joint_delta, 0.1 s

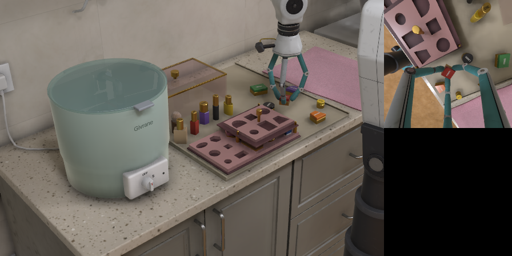R joints 66 60 -76 115 -104 89 -60, 410 -218 82, 0 0 -100, 40 -92 0, 25, tips 0 -17 197, 17 9 199, -18 10 199. Torso joints 435. Base. Camera -387 1062 879, 58 -63 -51, -75 -66 -4

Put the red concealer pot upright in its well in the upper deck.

R506497514504511517614485t500509497i480493493m518493494 B500500500
